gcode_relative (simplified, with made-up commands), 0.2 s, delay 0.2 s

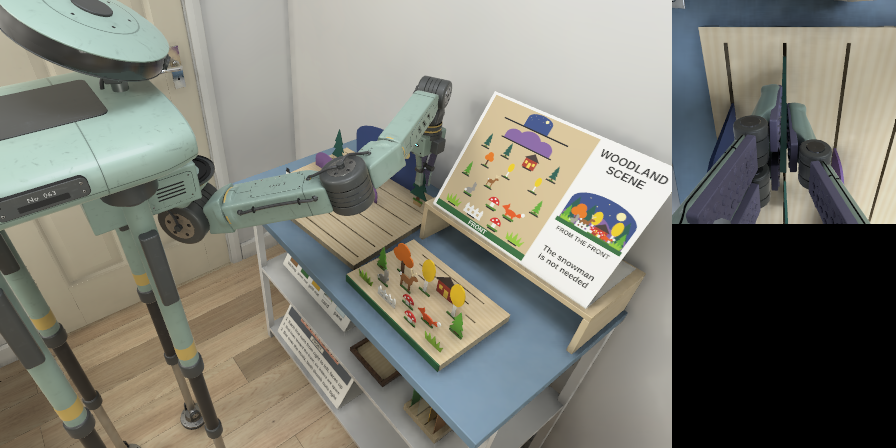R 811 -134 126, 0 0 -100, -100 -8 0, 2. Base. Camera 3 -839 824, 46 62 -63, 81 -59 1

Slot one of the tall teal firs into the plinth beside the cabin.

G91 G1 X-0.1 Y0.3 Z0.5 A0.0 B0.0 C0.0 S0.0
